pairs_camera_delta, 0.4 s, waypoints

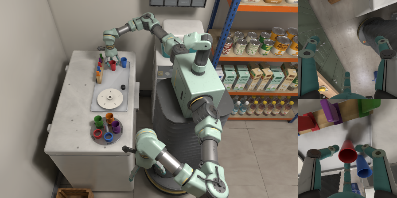R -270 -268 1711, -3 61 79, 69 -56 46, 48, tips 0 -32 146, 28 16 147, -28 16 146. L -15 298 1015, -3 61 79, -21 -78 59, 142, tips 0 82 147, 71 -41 147, -71 -41 147. Base. Camera 1275, 3 -61 -79

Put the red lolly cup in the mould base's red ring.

R: position x=+0 y=+1 z=+1 rotation rx=+0.0 ry=-0.1 rz=+0.0 grip=-21 thumb thumb_x=+0 thumb_y=+5 thumb_z=+0 index index_x=-4 index_y=-2 index_z=+0 middle middle_x=+4 middle_y=-2 middle_z=+0 | L: position x=+0 y=+0 z=+0 rotation rx=+0.1 ry=+0.0 rz=+0.0 | base forward=+0 left=+0 turn_left=+0.0
